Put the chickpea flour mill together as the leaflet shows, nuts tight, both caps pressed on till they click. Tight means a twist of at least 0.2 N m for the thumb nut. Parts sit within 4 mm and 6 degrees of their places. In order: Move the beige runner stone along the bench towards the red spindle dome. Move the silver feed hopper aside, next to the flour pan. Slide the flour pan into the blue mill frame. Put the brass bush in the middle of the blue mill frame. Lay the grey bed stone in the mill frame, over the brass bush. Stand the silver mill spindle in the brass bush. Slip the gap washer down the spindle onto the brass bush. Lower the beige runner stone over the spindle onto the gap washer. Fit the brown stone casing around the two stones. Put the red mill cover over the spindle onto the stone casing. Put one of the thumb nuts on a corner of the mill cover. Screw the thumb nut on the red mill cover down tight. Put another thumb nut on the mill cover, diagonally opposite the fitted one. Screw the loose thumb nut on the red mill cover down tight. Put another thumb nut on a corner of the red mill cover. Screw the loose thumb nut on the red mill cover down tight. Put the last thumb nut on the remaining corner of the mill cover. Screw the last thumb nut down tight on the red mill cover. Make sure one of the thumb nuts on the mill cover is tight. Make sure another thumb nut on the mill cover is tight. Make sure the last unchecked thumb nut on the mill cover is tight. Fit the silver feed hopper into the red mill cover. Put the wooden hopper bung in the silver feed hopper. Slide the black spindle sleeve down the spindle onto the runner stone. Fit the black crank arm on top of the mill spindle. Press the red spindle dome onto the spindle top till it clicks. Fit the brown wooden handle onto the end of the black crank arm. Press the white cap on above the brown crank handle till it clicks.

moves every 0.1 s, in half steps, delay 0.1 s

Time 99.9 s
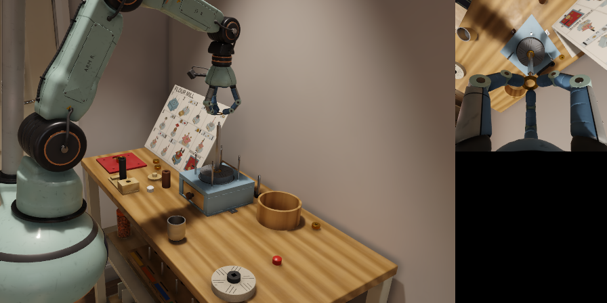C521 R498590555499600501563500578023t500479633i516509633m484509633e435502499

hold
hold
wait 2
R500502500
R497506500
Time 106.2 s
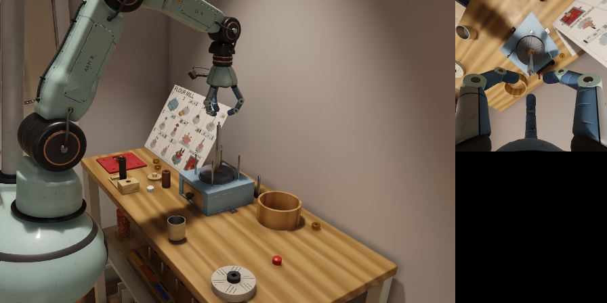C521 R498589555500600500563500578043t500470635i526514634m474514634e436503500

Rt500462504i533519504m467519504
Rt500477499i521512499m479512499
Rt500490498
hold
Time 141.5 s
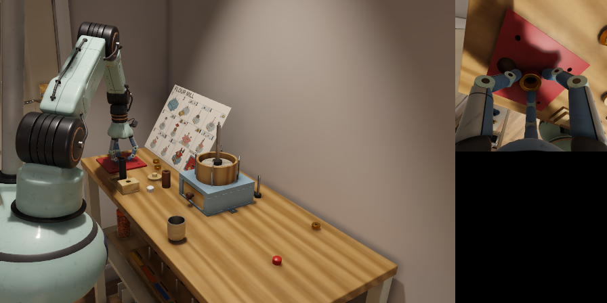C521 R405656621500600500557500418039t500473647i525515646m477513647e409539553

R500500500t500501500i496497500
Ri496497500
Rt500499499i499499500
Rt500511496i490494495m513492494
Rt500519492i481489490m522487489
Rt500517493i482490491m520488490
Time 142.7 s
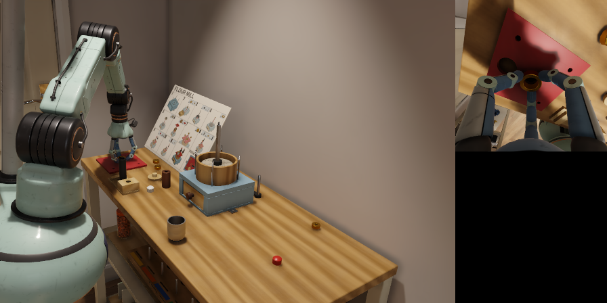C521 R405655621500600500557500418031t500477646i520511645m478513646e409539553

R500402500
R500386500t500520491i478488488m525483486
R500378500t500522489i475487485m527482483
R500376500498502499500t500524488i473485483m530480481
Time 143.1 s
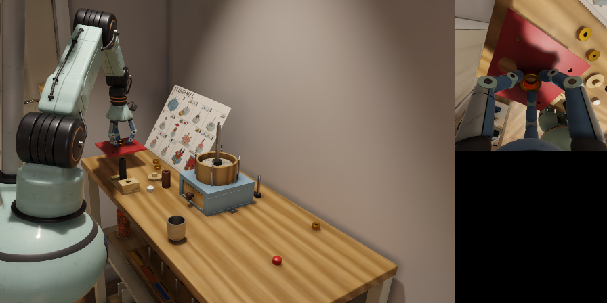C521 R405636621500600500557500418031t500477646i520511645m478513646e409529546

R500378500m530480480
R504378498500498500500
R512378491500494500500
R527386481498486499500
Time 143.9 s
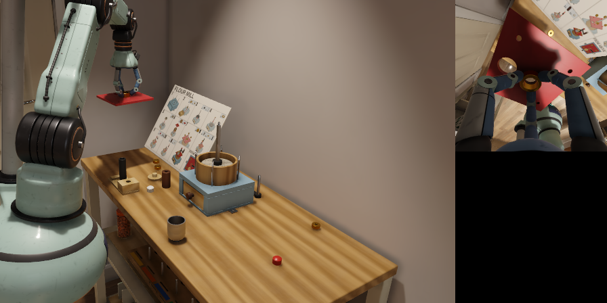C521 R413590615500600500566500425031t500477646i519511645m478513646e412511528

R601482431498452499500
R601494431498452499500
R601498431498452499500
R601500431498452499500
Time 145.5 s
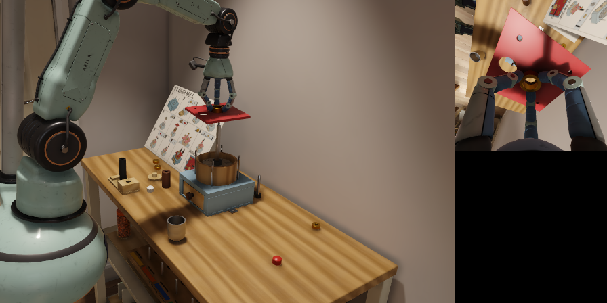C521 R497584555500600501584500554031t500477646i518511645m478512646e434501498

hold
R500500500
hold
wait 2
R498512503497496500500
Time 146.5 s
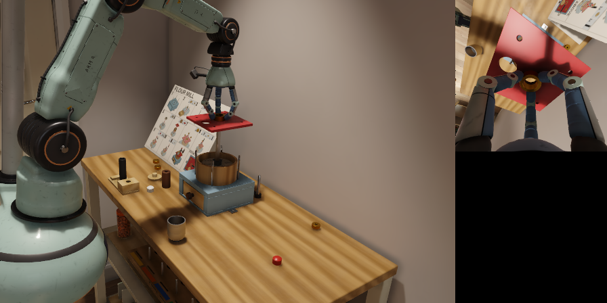C521 R497591555500600497581502558031t500477646i518511645m478512646e436503501

R500562500
R500568500
R500568500
R500556500
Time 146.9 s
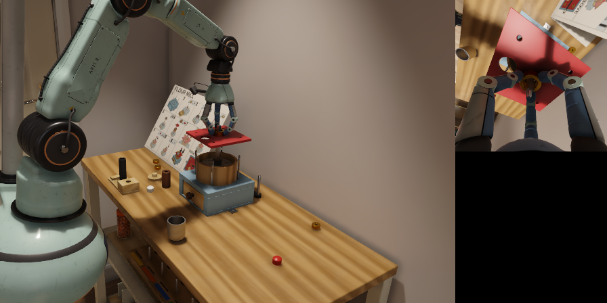C521 R498604555500600496581502559031t500477646i518511645m478512646e439506504

R498542499
R498520499t499525487i476485485
hold
hold
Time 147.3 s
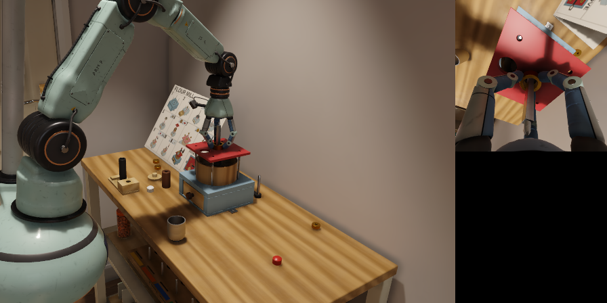C521 R497614555500600497581502559031t500477646i518511645m478512646e442508506

hold
hold
R500502500
R500506500
R500508500
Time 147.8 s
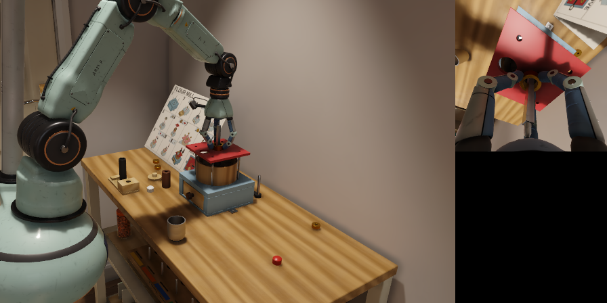C521 R497614555500600497581502559031t500477646i518511645m478512646e442508506

R500508500
R500508500500498500500
R500508500
R500506500
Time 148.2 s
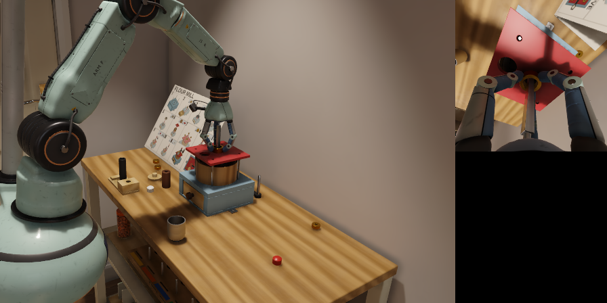C521 R497616555500600497581502559031t500477646i518511645m478512646e443509507

R500506500t499524488i477486486
Rt499525488
Rt499525487
hold
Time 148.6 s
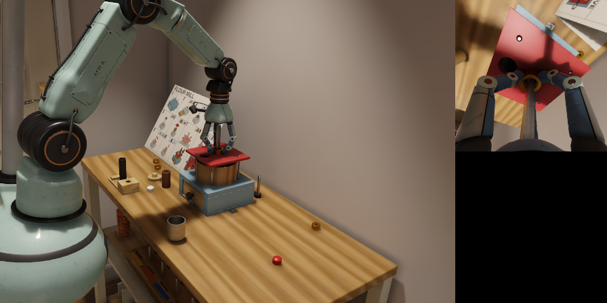C521 R497617555500600497581502559031t500477646i519511645m478512646e443509507

hold
Rt499513495i488492494m517489492
Rt500500501i499500500m501500500
Rt500498500i502501500m498501500
Rt500496500i503502500m497502500
Rt500495499i505503500m496502499
Rt500495500i505503501m497501500
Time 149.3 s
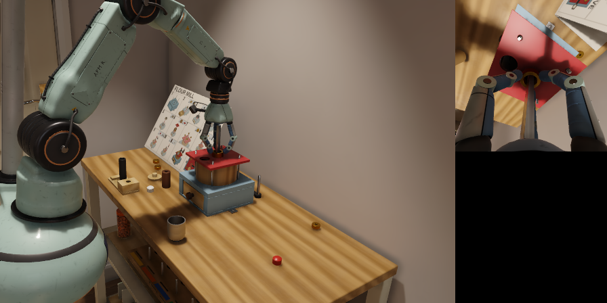C521 R497617555500600497581502559036t500474647i521512645m476514647e443509507

Ri504502501
hold
hold
hold
R500484500
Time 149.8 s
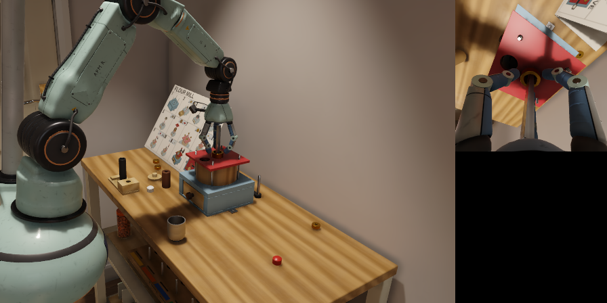C521 R497617555500600497581502559045t500469647i526515646m473515647e443509507

R500464500m501500500
R500432500t500505499i494497498m507497498
R499404502t500503500i498499500m503499500
R492386507500502500500t500506498i493496497m508496497
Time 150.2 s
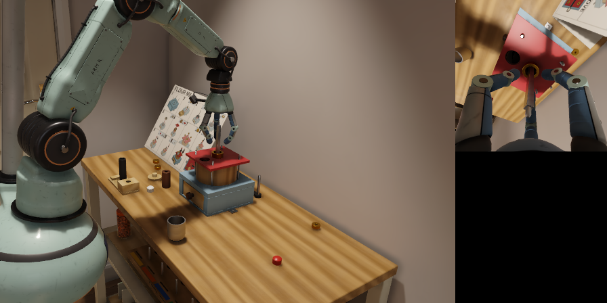C521 R497606555500600497581502559039t500472646i523514646m476514646e441507505

R481388518500504500500t500500501i501500500m500500501
R457412540500508500500t500499501i502501501m498501501
R434440563500514500500
R417466578502516501500t500499500
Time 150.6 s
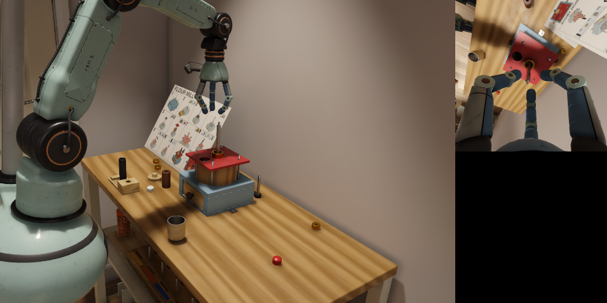C521 R491585562501600497583501555037t500473647i523513646m477513646e434502501

R410488584502516501500
R410500584502518501500
R410502584503518502500
R408502586503518502500
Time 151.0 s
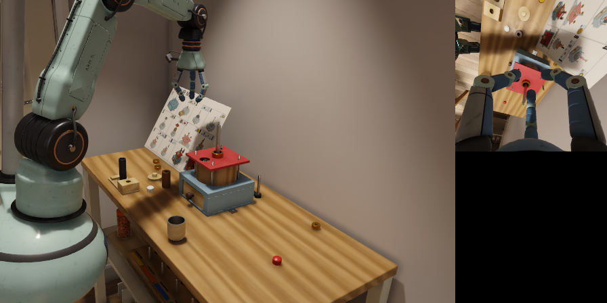C521 R472582580501600498590500544039t500472647i524514646m476514647e429503507

R410508584502518501500
R414522582502516501500
R417538578504514501500
R427566568504514501500
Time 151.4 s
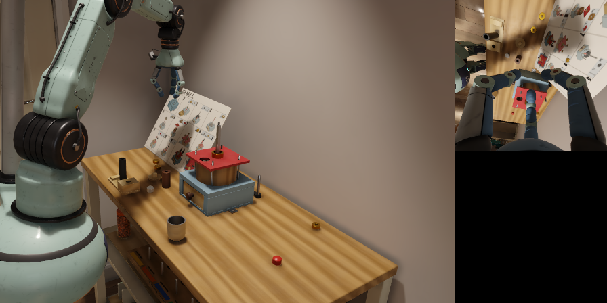C521 R453585598500600499595500532039t500472647i524514646m476514647e425507517

R441590553502512501500
R462606536502508501500
R478618521
R492624507
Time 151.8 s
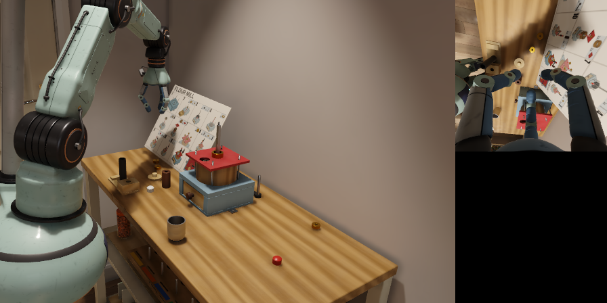C521 R442605609500600499597500525039t500472647i524514646m476514647e423513528

R500626500
R501620498
R501608498
R501580498
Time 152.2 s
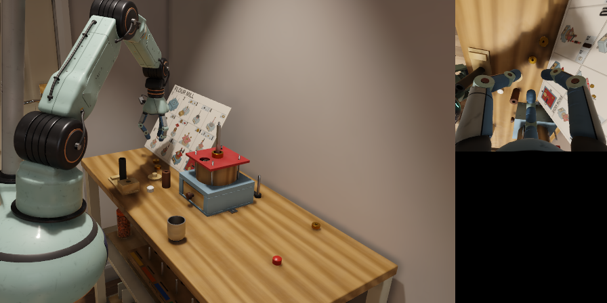C521 R441628609500600500597500525040t500472647i524514646m476514647e425522537

R501548498
R500522500
hold
R500500500
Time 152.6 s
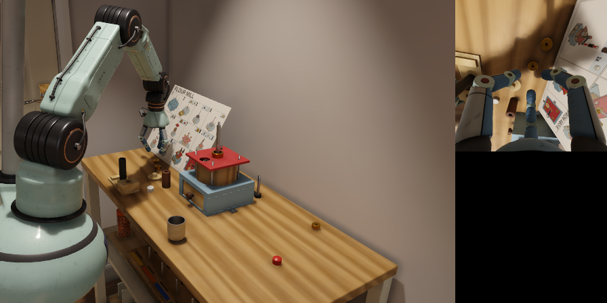C521 R441641609500600500597500525040t500472647i524514646m476514647e426527541

hold
hold
R502514501
R503530502
R506544502500502500500
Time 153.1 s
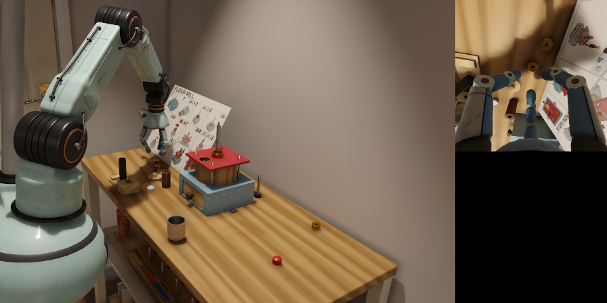C521 R441643609500600500597500525040t500472647i524514646m476514647e426527541

R506550502
R504550501
R503546500
R500538500
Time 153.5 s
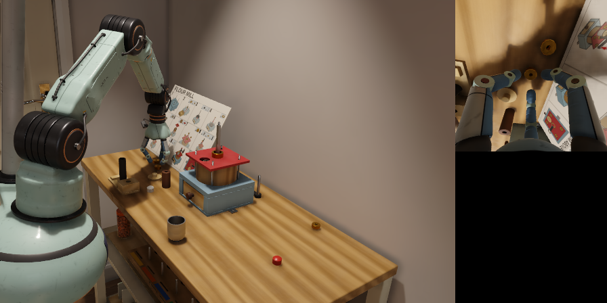C521 R442653610500600500597500524040t500472647i524514646m476514647e428533545

R500530500
R500518500
hold
hold
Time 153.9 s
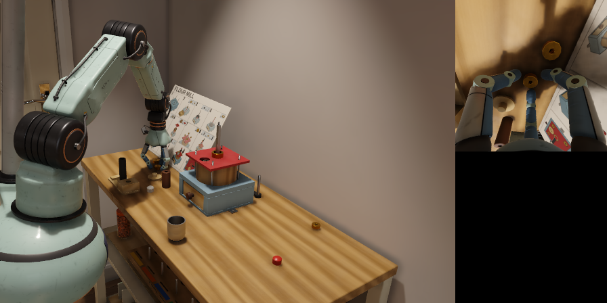C521 R442658610500600500597500524040t500472647i524514646m476514647e429537548

Rt500506500i495497500m505497500
Rt500512500i490494500m511494500
Rt500512500i490494500m511494500
Rt500508500i492496500
Rt500504498i495497498m505497497
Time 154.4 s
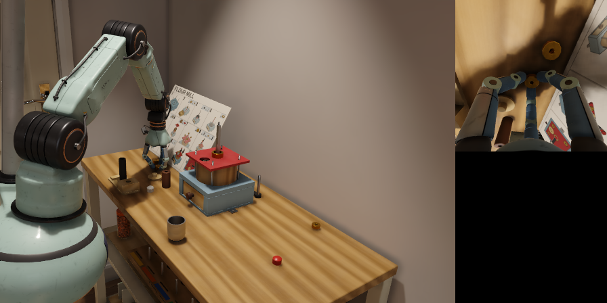C521 R442658610500600500597500524021t500482647i517509647m483510648e429537547

Rt500508495i489494494m511493493
R500502500t500512492i484491489m517490489
Rt500512494i485491491m516491491
Ri486492491
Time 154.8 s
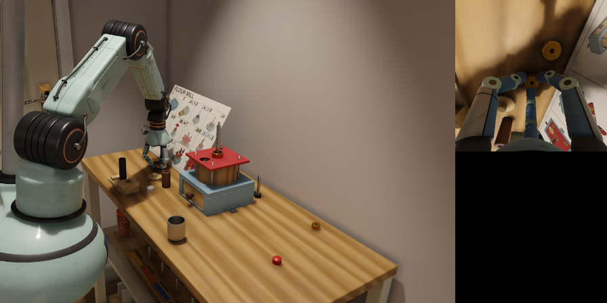C521 R442658610500600500597500524019t500483646i515509646m484509646e429537548

hold
hold
R500482500
R500458500
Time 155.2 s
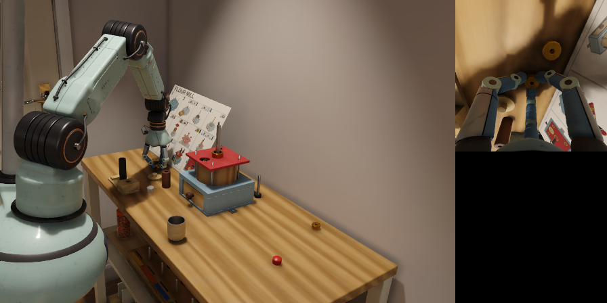C521 R442658610500600500597500524019t500483646i516508645m484509646e429537548

R498426499
R500398500
R500378500
R500372500
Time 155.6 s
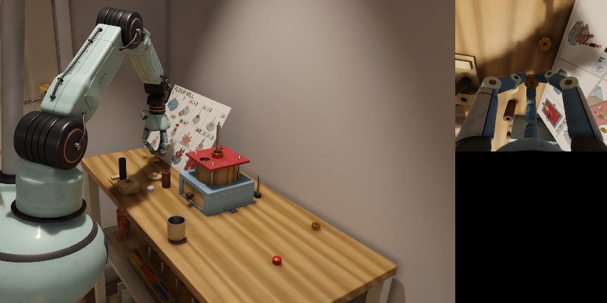C521 R442640610500600501597500524019t500483646i516508645m484509646e427528542

R500370500
R501370498i485493493m515491491
R506370495
R517374488
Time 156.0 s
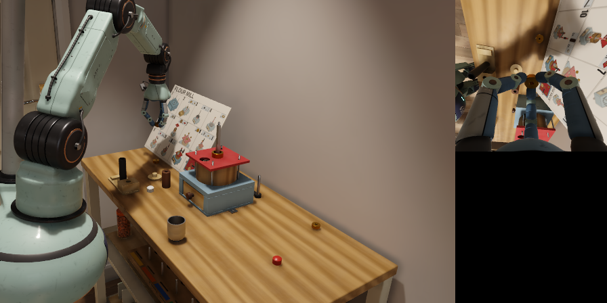C521 R443612609500600501597500524019t500483646i516508646m484509646e424517532

R536386473500498500500
R556400457500494500500
R578426441497494500500
R591452431497494500500
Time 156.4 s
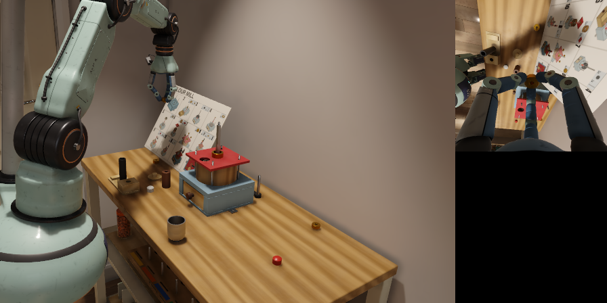C521 R452588602500600501596500527019t500483646i516509646m485509646e425509522

R599476425498492499500
R601490421498492499500
R603498423498492499500
R603502423498492499500
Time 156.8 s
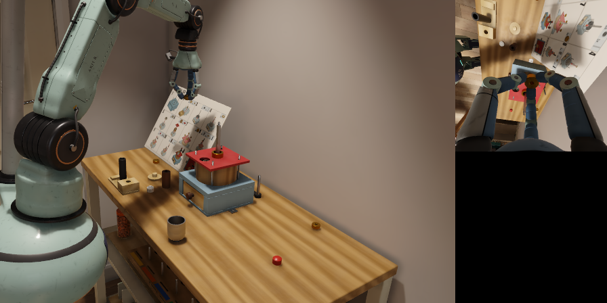C521 R470583587500600501595500532019t500483646i516509646m485509646e430505512

R603500423498494499500
R602500420498494499500
R601508421500492500500
R600520423500492500500
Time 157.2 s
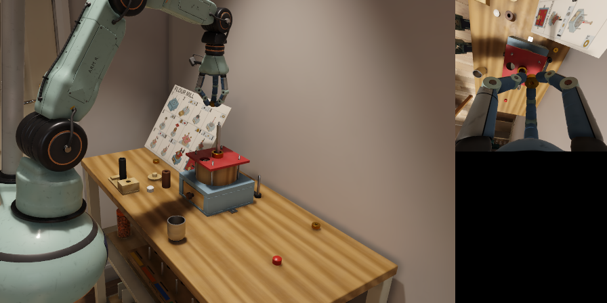C521 R492583570499600500593500537019t500483646i516509646m485509646e436505506

R591546431498494499500
R578574441498494499500
R551596461
R527604478500498497500
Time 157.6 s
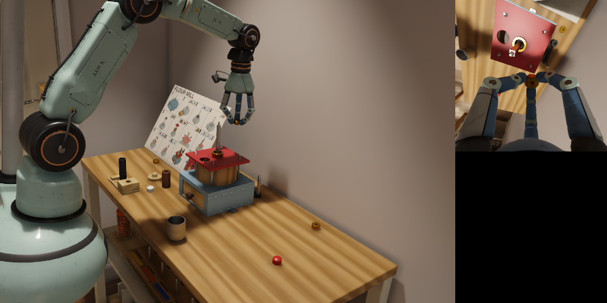C521 R513595553499600501591501542019t500483646i516509646m484509646e445509504

R512586491
R503554500
R499524502
R497508500
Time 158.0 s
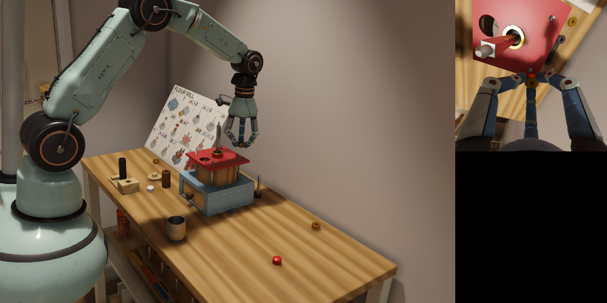C521 R516611551500600500591500543019t500483646i516509646m484509646e451513506

hold
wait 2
R500502500
R500504500
R500508500
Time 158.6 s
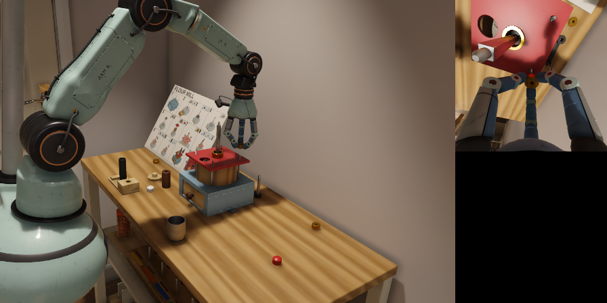C521 R515611552500600500591500543019t500483646i516509646m484509646e451513506

R500510500
R498510499
R498510499
R498510499
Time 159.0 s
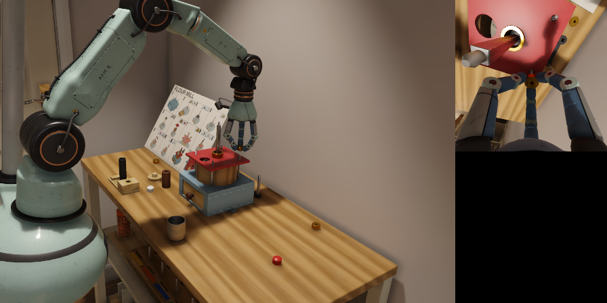C521 R515614551500600500591500542019t500483646i516509646m484509646e451513506

R498510499
R500510500
R500510500
R500510500
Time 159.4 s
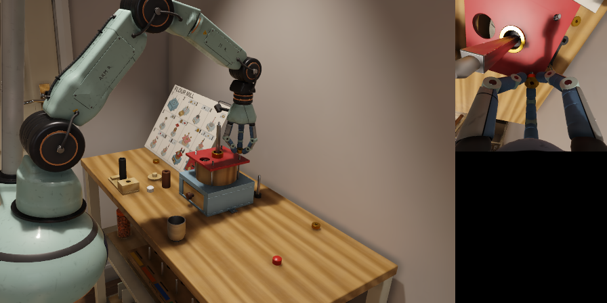C521 R515616551500600500591500542019t500483646i516509646m484509646e452514507

R500510500
R500510500
R500510500
R500510500
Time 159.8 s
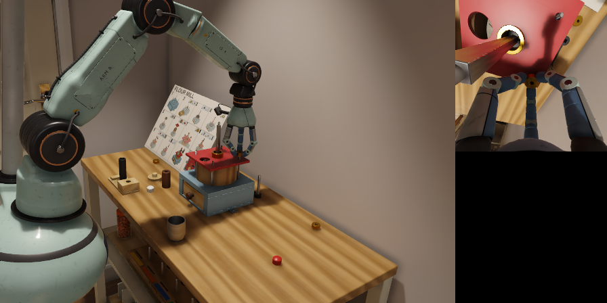C521 R515618551500600500591500542019t500483646i516509646m484509646e452515507

R500508500
R500506500
hold
hold
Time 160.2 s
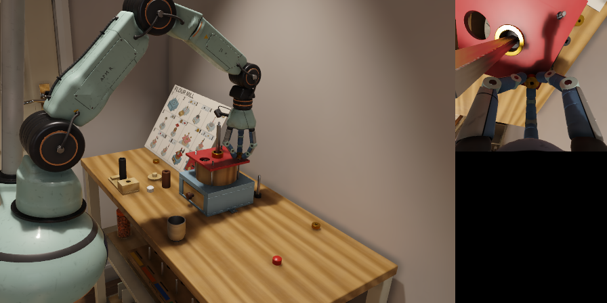C521 R515620551500600501591500542019t500483646i516509646m485509646e453515507

R502502501499548502500
R502502501500598500500
R502502501498616499500i484493492m514491492
R502502501500618500500
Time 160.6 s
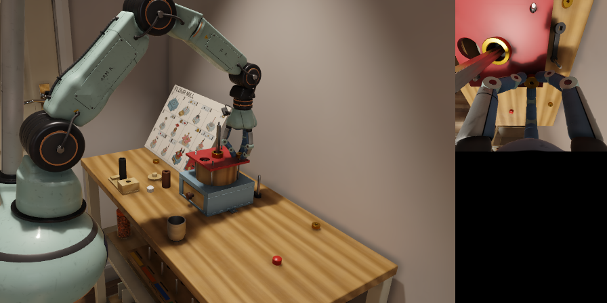C521 R515620551500600500600500509019t500483646i516508646m485509646e453515508

R502502501500616500500
R501502498500616500500
R501502498500618500500i484495492
R501502498500618500500
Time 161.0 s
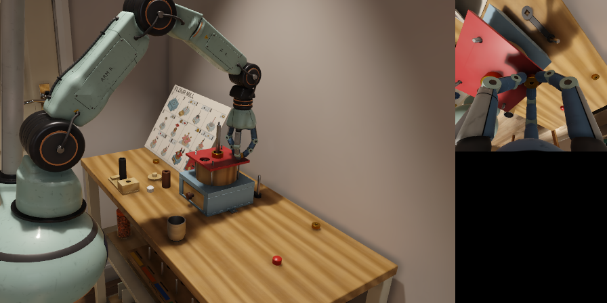C521 R515620552500600500562500422019t500483646i516508646m485509646e453515508

R501502498500618500500
R500502500500618500500t500509496i488496494m510493494
R498502499500618500500t500503499i496499499m504497499
R498502499500600500500t500499500i501500500m499501500
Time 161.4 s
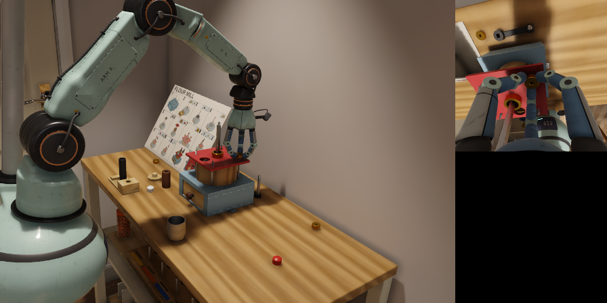C521 R516620552500600500479500402019t500483646i516508646m485509646e453515508

R498502499500520500500t500497500i503501500m497502500
R500502500499432502500t500496500i503503500m496502500
R500500500500390500500
R500500500500382500500t500498500
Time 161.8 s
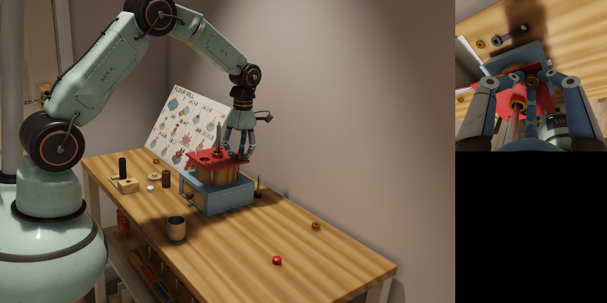C521 R515620552500600500484500401027t500479646i519510646m481511646e453516508

R500500500500384500500t500498500i501501500m498501500
R500500500500382500500i501501500
R500498500500382500500
R500500500500384500500t500504500i495498500m505497500
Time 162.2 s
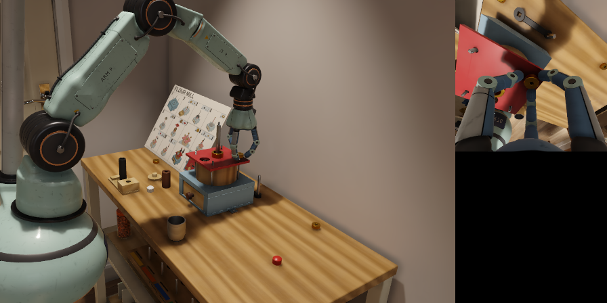C521 R515620551500600500566500425031t500476646i520511646m479512646e453516508

R500500500500384500500t500504500i498499500m502498500
R500500500500382500500t500504499i495497498m505497498
R500500500500384500500t500504500i497498500m503498500
R500500500500398500500t500504501i500500501m499501501
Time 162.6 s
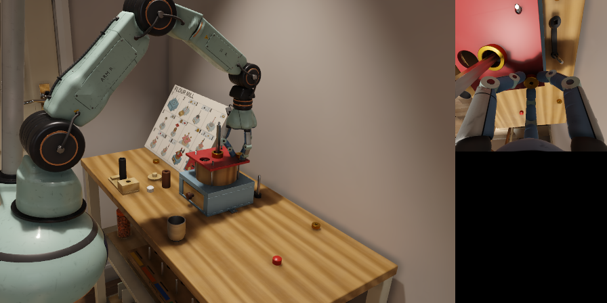C521 R515620551500600500600500503023t500481646i517510646m482510646e453515508

R500500500500480500500t500499500i501500500m500501500
R501500498500568500500t500504497i494497497m507497496
R503502500500610500500t500509495i488493494m513492494
R500500500500618500500t500511495i484492492m515491492
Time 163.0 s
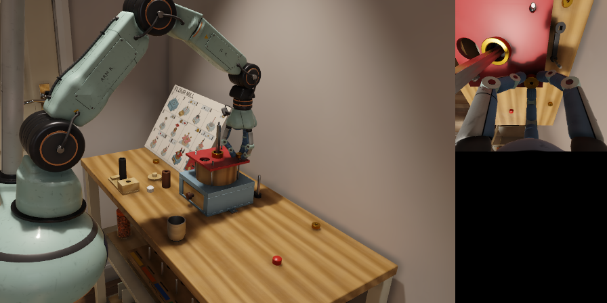C521 R515620551500600500600500509022t500482646i517509646m483511646e453515508

R500500500500618500500t500511495m513491493
R500500500500618500500
R500500500500618500500m512491493
R500500500500618500500
